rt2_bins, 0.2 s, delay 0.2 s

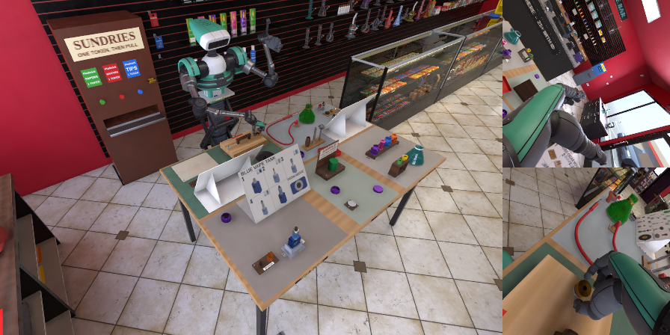R 433 88 56, -1 0 -100, -8 100 0, 25, tips 15 19 125, 15 74 125, 7 43 74, -10 40 66, -21 39 60. L 449 180 687, 56 -82 14, -83 -53 18, 96, tips 15 12 123, 21 -106 124, 4 -106 125, -13 -107 122, -28 -104 102. Base. Camera 1751 -943 1136, -62 45 -65, 60 80 -2

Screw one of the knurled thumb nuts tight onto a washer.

0 128 128 128 128 128 128 214 129 135 128 128 122 128 128 128 128 128 128 128 128 128 128 128 128 128 128 128 128 0 128 128 128 128 128 128 128 128 128 128 128 128 128 128 128 128 128 128
